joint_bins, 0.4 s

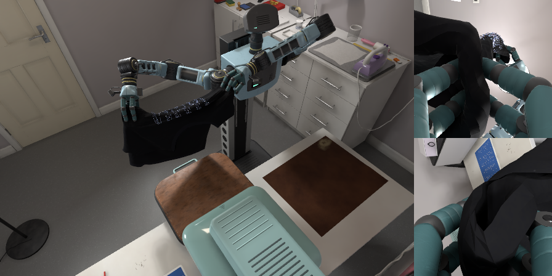R joints 88 147 -54 90 -68 77 -21, 119 -718 1246, 68 -41 -61, -53 31 -79, 1, tips 18 -5 132, 19 12 132, -19 10 132, -19 -6 132. L joints 139 0 -92 118 20 -23 -59, 197 -293 1252, 6 -98 -19, 1 -19 98, 0, tips 18 0 128, 19 -16 129, -19 -18 130, -19 0 128. Torso joints 694. Camera 995 -825 1991, -59 31 -74, 53 85 -7

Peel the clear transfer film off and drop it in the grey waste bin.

128 128 128 128 128 128 128 0 128 128 128 128 128 128 128 128 128 128 128 128 128 128 128 128 128 128 128 0 128 128 128 128 128 128 128 128 128 128 128 128 128
